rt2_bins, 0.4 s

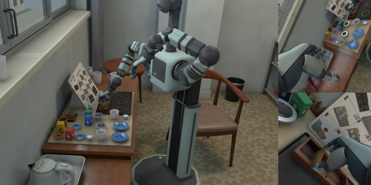R 293 -467 683, 0 0 -100, 87 -49 0, 35, tips 13 6 104, 12 69 105, 5 38 52, -9 37 47. L 333 157 1142, -12 13 -98, -64 75 18, 70, tips 13 2 105, 17 -81 105, 3 -81 105, -11 -81 102. Base. Camera 1013 1326 1678, -45 -79 -42, -88 48 4

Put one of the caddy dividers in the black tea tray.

0 128 128 127 128 128 128 136 127 112 129 127 142 130 128 128 128 128 128 128 128 128 128 128 128 128 32 128 128 128 128 128 128 128 128 128 128 128 128 128 128 128
